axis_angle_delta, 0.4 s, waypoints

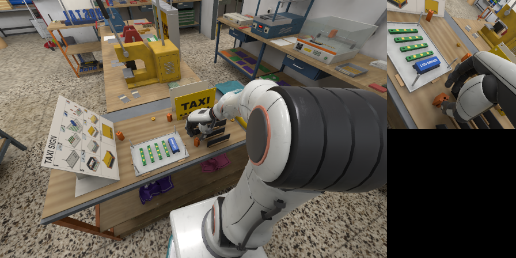R 486 -28 97, 0 1 -100, 82 57 0, 34, tips 21 39 176, 34 94 178, 9 94 177, -14 57 94, -30 55 85. Base. Head -17 48. Camera 16 133 712, 63 -19 -75, -29 -96 0

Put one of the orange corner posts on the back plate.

position: 0.1 -0.1 -3.5; rotation: -0.77 -0.18 -0.62 0.8; gripper: 3.4; thumb: 0.0 0.0 0.0; index: 0.0 -0.1 0.0; middle: 0.0 0.0 0.0; little: 0.1 0.0 -0.1
base: 0.0 0.0 0.0
